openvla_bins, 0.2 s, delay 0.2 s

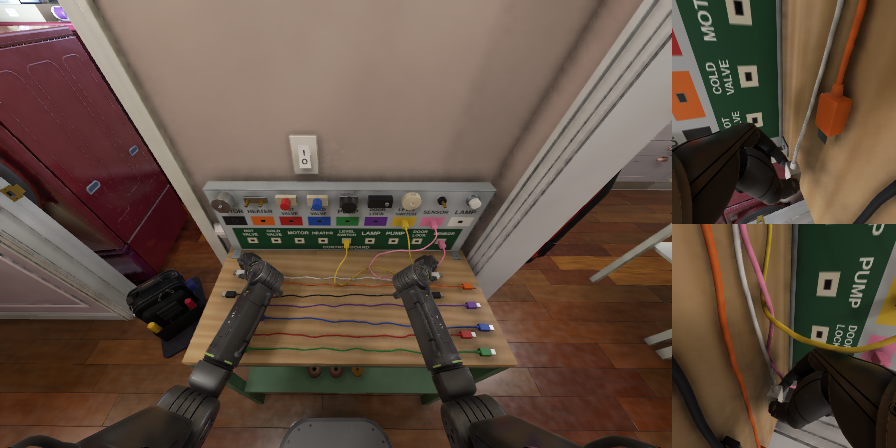R 319 165 736, 76 46 46, 0 -71 71, 5, tips 13 26 104, 13 52 105, 6 37 55, -8 34 50, -18 33 45. L -306 156 733, -77 45 46, -1 71 -71, 6, tips 12 -25 105, 13 -50 105, 5 -37 55, -8 -33 50, -17 -33 45. Base. Head 0 45. Camera 1462, 0 -71 -71

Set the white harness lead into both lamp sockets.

129 119 114 129 109 108 0 128 128 128 128 128 128 128 129 127 127 129 127 128 128 128 160 124 111 130 147 149 0 128 128 128 128 128 128 128 127 127 127 127 128 128 127 128 128 128 128 128 128
